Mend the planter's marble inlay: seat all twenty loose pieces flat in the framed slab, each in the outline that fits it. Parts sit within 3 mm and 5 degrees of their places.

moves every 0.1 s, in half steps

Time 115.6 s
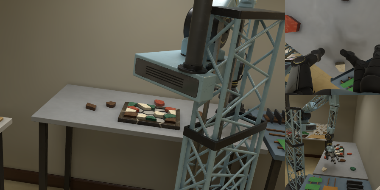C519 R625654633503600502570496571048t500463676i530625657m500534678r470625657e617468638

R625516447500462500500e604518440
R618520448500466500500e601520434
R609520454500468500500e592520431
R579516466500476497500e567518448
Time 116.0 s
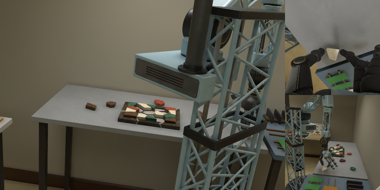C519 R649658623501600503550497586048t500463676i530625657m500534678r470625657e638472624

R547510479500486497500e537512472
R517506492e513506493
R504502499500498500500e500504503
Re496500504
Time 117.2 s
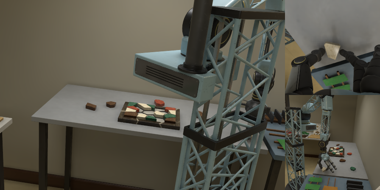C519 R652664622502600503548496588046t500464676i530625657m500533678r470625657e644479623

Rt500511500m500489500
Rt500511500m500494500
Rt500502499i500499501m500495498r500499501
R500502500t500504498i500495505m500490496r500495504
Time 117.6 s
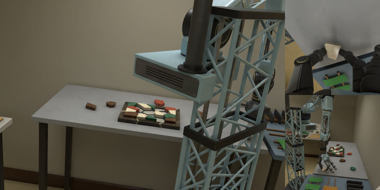C519 R652664622502600503548496588038t500469677i530624657m500530679r470624657e644479623

Rt500506497i500493506m500485495r500493506
R500492500i500493506m500487496r500493506
R499482499i500492506r500492506
R499468499i500492506r500492506
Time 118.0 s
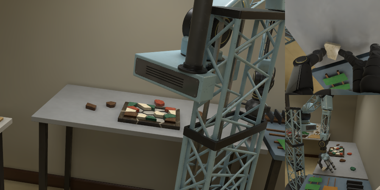C519 R652663622502600503548496588037t500469676i530617664m500528678r470617664e644478623

R500460500i500492506r500492506
R493456504i500492505r500492505
R480458508500498500500i500492505r500492505
R446466525500492500500
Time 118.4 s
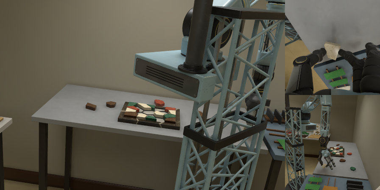C519 R650654623502600503547496588037t500469676i530606671m500528678r470606671e641470619

R414478543500486500500i500494504r500494504
R385490557500482500500e406490573
R372496564500480500500e402496575
R372498562499480501500i500500499r500500499e405498566
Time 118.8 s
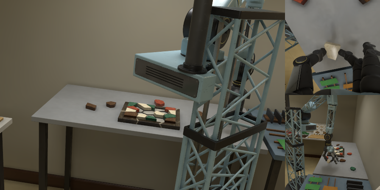C519 R626651635502600504535496594037t500469676i530601674m500528678r470601674e623467633

R374498560499480501500e408500558
R377500560500480500500i500501499r500501499e401502553
R378500559501482501500i500496502r500496502e392500550
R377500560501482501500e387500545
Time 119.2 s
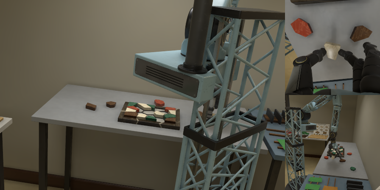C519 R600652647501600504522496598037t500469676i530600674m500528678r470600674e602466645

R374500560501480501500
R372500562501480501500
R371500563501480501500i500498501r500498501
R368502563500480500500
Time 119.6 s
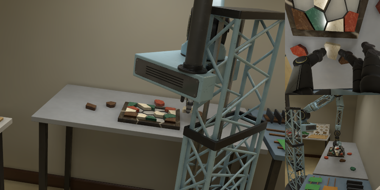C519 R577652658500600504509496599037t500469676i530597676m500528678r470597676e577467652

R365504566500478500500
R368506563501480501500
R380506557501482501500
R402506546501484501500
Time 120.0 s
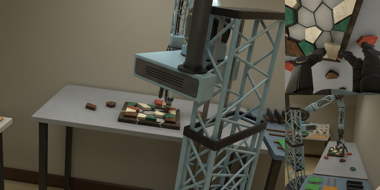C519 R548653673499600504493496600037t500469676i530596676m500528678r470596676e553469654

R436504532501490501500
R467504515500494500500
hold
R497500500
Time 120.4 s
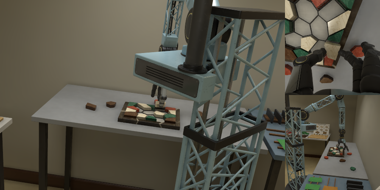C519 R541654676499600504489496599037t500469676i530596676m500528678r470596676e545471654

hold
hold
hold
R503504500
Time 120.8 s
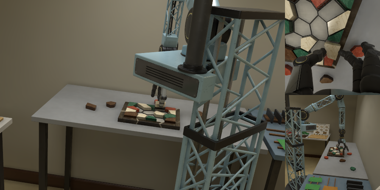C519 R541654676499600504489496599037t500469676i530596676m500528678r470596676e546471654

R504512501497502500500
R503518503
R500520503500500500500
R500518500
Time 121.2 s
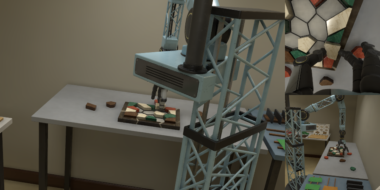C519 R542658677499600503490497599037t500469676i530596676m500528678r470596676e546474656

R500514497t500505498m500491497
R500510500t500502499m500497499
R500506500t500499500m500501500
hold
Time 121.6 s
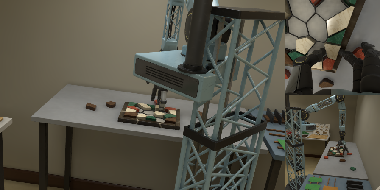C519 R542660676499600503490497599039t500467676i530596676m500530678r470596676e546476657

R500502500t500499500m500501500
Rt500499500m500501500
Rt500497500m500502500
Rm500502500
Ri500505497m500502500r500505497
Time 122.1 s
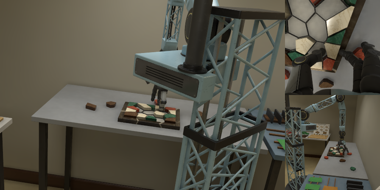C519 R542660676499600503490497599043t500465676i530596676m500531678r470596676e546476658

R500498500t500499500i500516491r500516491
R500494500t500501500i500517490r500520487
R500488500t500501500i500518489r500518489
R501480499i500514490r500514489
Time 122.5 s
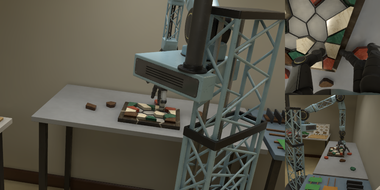C519 R542659676499600503490497599044t500465676i530613666m500532678r470614665e546475657

R501476499t500499500i500511491m500502500r500510492
R510474499500496500500t500495500m500505500
R524478499500492500500t500492500i500504497m500508500
R559482500500482500500t500489500i500505496m500510500
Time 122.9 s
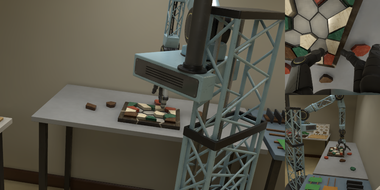C519 R544654676499600504487496599052t500462676i530621660m500537678r470624658e548471655

R593490498500472500500t500489500i500504496m500511500r500501499
R622498495500464500500i500501499
R633506495500462500500t500495500i500501499
R637514496499460499500i500503497
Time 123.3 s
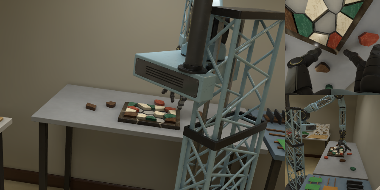C519 R567654676498600503464496593072t500452676i530622659m500547678r470624657e570470655

R634518496499460499500i500503497
R624520495500462500500
R612520496501468499500i500503497
R576516498501478499500
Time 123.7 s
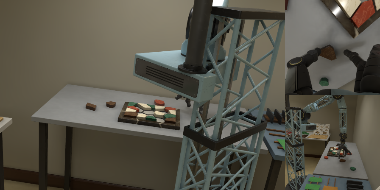C519 R593658675497600502440496580073t500451676i530622659m500547678r470625657e596474652

R540512500501488499500
R514504500
hold
hold
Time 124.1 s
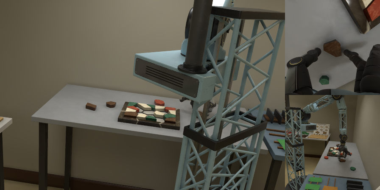C519 R598659675498600503436496576073t500451676i530622659m500547678r470625657e601476651

hold
R499508501
R499516501
R499522501
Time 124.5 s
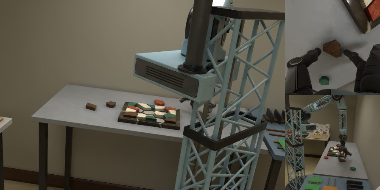C519 R598661675498600503436496577073t500451676i530622659m500547678r470625657e600477652

R500522500t500502500i500502498m500498500
R500518500t500505500m500495500
R500510500500500500500t500509500m500491500
R500504500t500511500i500503497m500489500
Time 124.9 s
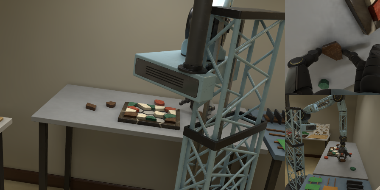C519 R598664675498600503436496577065t500455676i530621660m500543678r470625657e600481654

R500502500t500503500m500493500
Ri500503497m500496499r500499501
Rt500504499i500499500m500491498r500494505
R500498500t500507498i500495504m500488497r500493506
R501490499i500493505r500492506
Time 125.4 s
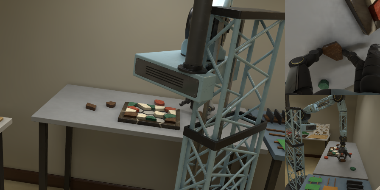C519 R598664675498600503436497577061t500457676i530616664m500541678r470620660e600481654

R501478499t500509498i500494504m500487497r500492506
R500462500t500509499i500497502r500492506
R497452500i500499500r500492505
R492450497500508500500r500492505
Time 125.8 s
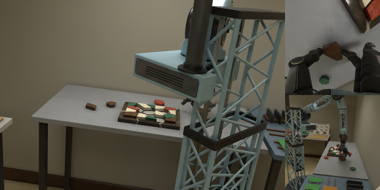C519 R598658675498600503436496577060t500457676i530605672m500540678r470611667e600475651

R484454496499518499500r500492505
R466466494500540497500r500492505
R448480490501560496500r500492505
R436490490501572496500r500491504
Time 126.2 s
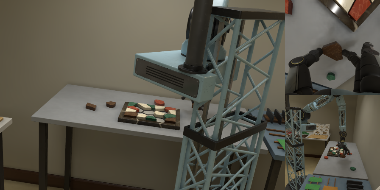C519 R592651674500600504459497591060t500457676i530602674m500540678r470602673e589468650

R434494487500576494500
R434498487501578493500
R431500487504580493500
R428500487506582492500
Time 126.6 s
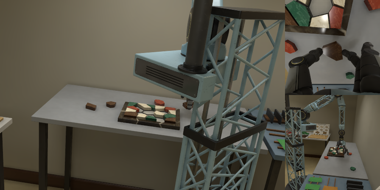C519 R578650671507600503514496599060t500457676i530602674m500540678r470595676e565467653

R429500486507582493500
R431500484507580493500
R432502486509580492500
R432502488510578493500
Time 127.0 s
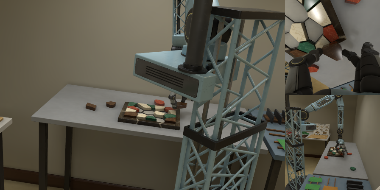C519 R564651668514599502567489573060t500457676i530602674m500540678r470595676e539468652

R435504488510574493500
R441504488510570493500
R441506488511568494500
R441506488511566494500
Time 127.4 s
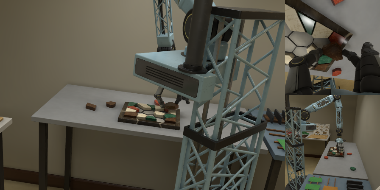C519 R551652666519598500594481528060t500457676i530602674m500540678r470595676e515472646

R451504490510558496500
R465504493507540496500
R482502496503522497500
hold
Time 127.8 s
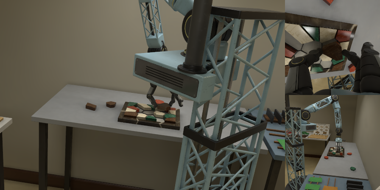C519 R543653664522598499597478496060t500457676i530602674m500540678r470595676e498476639

R499500501
hold
hold
R500504500
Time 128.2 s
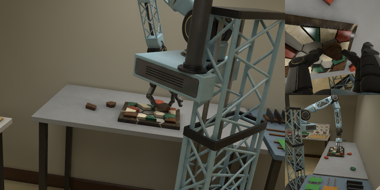C519 R543653664522597499597478496060t500457676i530602674m500540678r470595676e498476639

R503512500499500499500
R501520501
R500522500
R500518500
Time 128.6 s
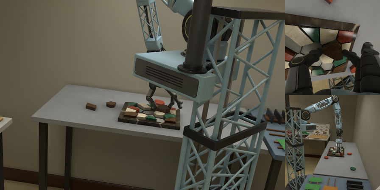C519 R543657664523597498597477496060t500457676i530602674m500540678r470595676e497480640

R501516499t500507499i500505497m500490499
R500510500t500502500i500502499m500497500
R500506500t500499500i500501500m500501500
R500502500
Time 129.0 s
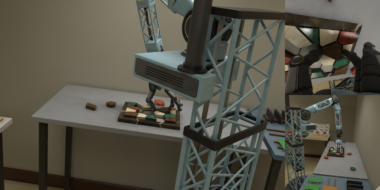C519 R543659664523597498597477496061t500457676i530603673m500541678r470595676e498482642

R500502500499500501500t500499500m500501500
Rt500497500i500511493m500504500r500514493
Rt500497500i500516489r500520489
Ri500515489
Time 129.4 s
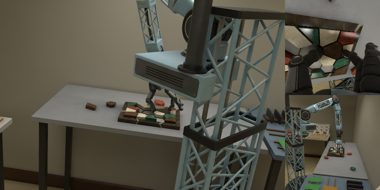C519 R543659664522597498597478496065t500455676i530611668m500543678r470606671e498482643

Ri500510492r500515490
Ri500508493r500512491
R500496500i500508493r500509493
R500490500i500505496
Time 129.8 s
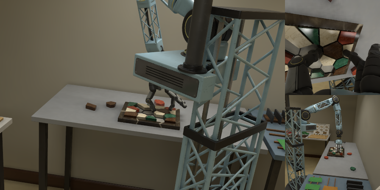C519 R543659664522597498597478496068t500454676i530620662m500544678r470622659e498482643

R500484500i500505496r500502498
R503480500500498500500t500502500m500498500
R510478504500492500500t500501500i500502498
R523480509497484500500t500504499i500500499m500494499r500500499
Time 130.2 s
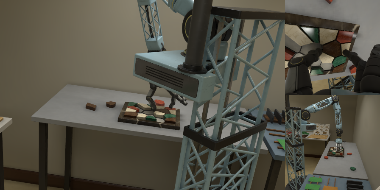C519 R544655665522597498597478499066t500454676i530623659m500543678r470622660e499479641

R545486517494468503500t500501500i500502498m500499500r500503497
R566492524491452506500t500501500m500498500
R578496527490446504500t500504500i500503497m500494500r500503497
R579498529490444504500t500501500i500504496m500499500r500504496
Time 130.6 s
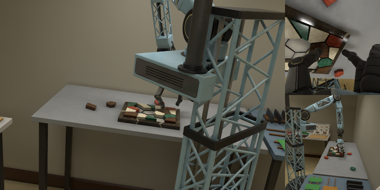C519 R554653668520598499595480524062t500456676i530621660m500541678r470621661e516475648

R576498529491442506500t500504499i500503498m500495499r500503497
R580498530491440506500t500500501i500505496m500503500r500505496
R586500533491438506500t500500501
R586500533493436507500t500499501
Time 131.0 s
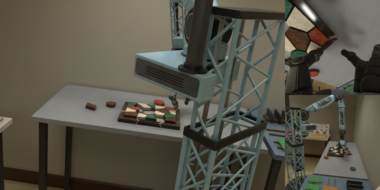C519 R572653675516599501573488568058t500458676i530624658m500539678r470621660e540473655

R589498533493434507500r500504496
R593498534494432506500
R592498533494432506500
R590500534494432506500r500504496
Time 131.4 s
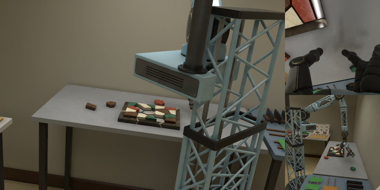C519 R591653682511599502532494595060t500457676i530624657m500540678r470621660e567472656

R592500533494434506500r500503497
R589504533496434504500
R589504533497434506500
R588508532497436506500
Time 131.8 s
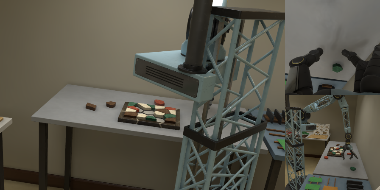C519 R609654690506600503483498599060t500457676i530625657m500540678r470620661e594475653

R590510532497436506500r500503497
R588512532497434506500
R589514533500434506500
R593516534500432506500r500503497
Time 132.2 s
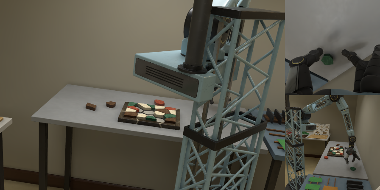C519 R628656697500600502439499579060t500457676i530625657m500540678r470619662e620483645

R589516533500434506500
R565514526501452504500r500503497
R537510514501472501500r500503497
Rr500503497
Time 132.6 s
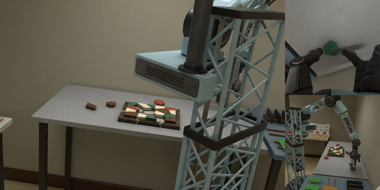C519 R642659702496600501415496553060t500457676i530625657m500540678r470617664e637493638

R501500501
Rr500505496
hold
R499502501
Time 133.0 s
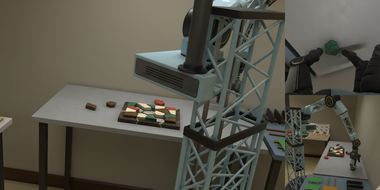C519 R642659702497600501415497552060t500457676i530625657m500540678r470619663e637493638

R500508500r500505496
R501514499503500500500r500505496
R500518497
R500520497t500503499m500498500
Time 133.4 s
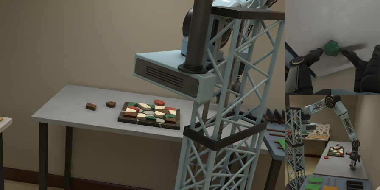C519 R643662702497600503415496552060t500457676i530625657m500540678r470623658e638495638

R499518499t500506499m500495500
R500512500t500510499m500491500
Rt500511500m500489500
Rt500500501m500493500
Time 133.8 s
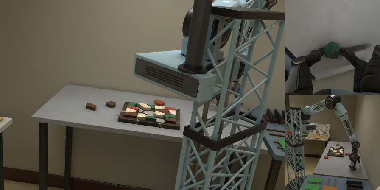C519 R643665702497600502415496552048t500464676i530625657m500535678r470625657e638497639

Rt500501500i500499501m500496499r500498501
Rt500504498i500495504m500492497r500494505
R501498499t500507498i500493506m500489497r500493506
R501488499t500507498i500493506r500492506
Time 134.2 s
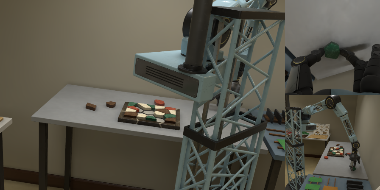C519 R643664702497600502415496552048t500463676i530620661m500534678r470619662e638497639

R500474500t500509498i500492506m500488497r500492506
R499462501i500492506r500492506
R496454499i500492506r500492505
R489452494i500492505r500492505
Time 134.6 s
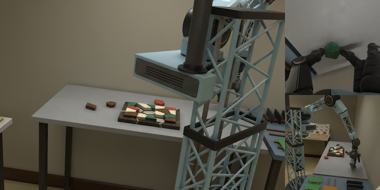C519 R642656702497600503415496552047t500464676i530611668m500534678r470609669e637491637

R472456489i500493505r500492505
R438468474500500503500i500496503r500492505
R404480463501498504500i500496502r500492505
R380490453503498506500i500501499r500493503
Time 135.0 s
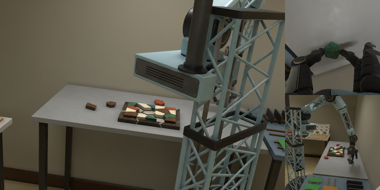C519 R627651696495600504414494551047t500464676i530603673m500534678r470600674e632481636

R369496450503498506500
R364500446503500506500
R366500447503500506500r500498501
R366498447501498507500
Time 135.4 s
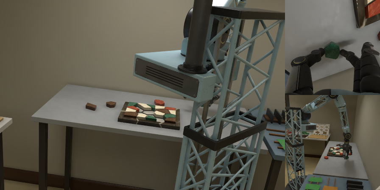C519 R600651685492599507415489551047t500464676i530602674m500534678r470596676e616473642

R366498447501498507500
R366500447503498506500
R364500446501498504500
R364500446501498504500
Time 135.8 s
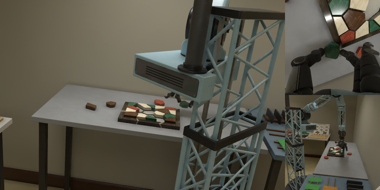C519 R571651674488599508414486550047t500464676i530602674m500534678r470595676e594469649

R366498447503498506500
R369500447501498507500
R370502449501498507500
R373506449503498506500
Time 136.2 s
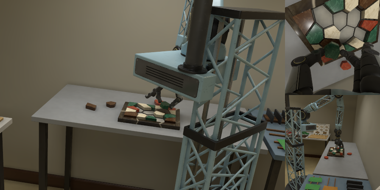C519 R544651663484598510415481549047t500464676i530602674m500534678r470595676e570467653

R374508450503498506500
R379508451503500506500
R390506457
R421504469503498503500
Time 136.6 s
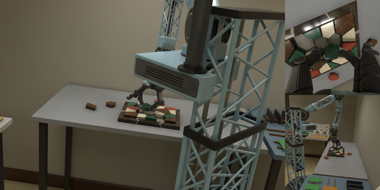C519 R520653654481598512415478548047t500464676i530602674m500534678r470595676e545470654

R453504481
R484502493
hold
hold
